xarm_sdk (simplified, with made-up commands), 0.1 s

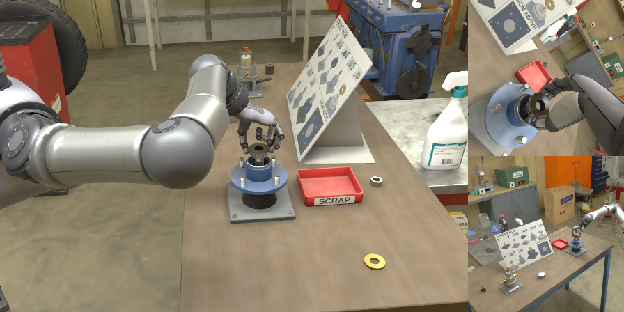R 463 -243 144, 0 0 -100, 87 -49 0, 37, tips 13 14 104, 20 64 105, 5 64 105, -8 36 48. Base. Camera -87 -842 619, 54 66 -52, 77 -64 -3
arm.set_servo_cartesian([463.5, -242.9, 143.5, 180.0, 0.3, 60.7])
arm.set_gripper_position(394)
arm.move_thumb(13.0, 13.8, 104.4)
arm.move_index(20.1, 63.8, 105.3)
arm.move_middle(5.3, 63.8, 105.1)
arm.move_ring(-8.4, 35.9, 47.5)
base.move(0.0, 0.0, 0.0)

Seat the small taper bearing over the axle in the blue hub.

arm.set_servo_cartesian([463.6, -243.0, 131.9, 180.0, 0.3, 60.7])
arm.set_gripper_position(237)
arm.move_thumb(14.0, 29.0, 102.1)
arm.move_index(19.1, 55.7, 104.2)
arm.move_middle(5.2, 55.7, 103.2)
arm.move_ring(-8.3, 35.1, 48.1)
base.move(0.0, 0.1, 0.0)
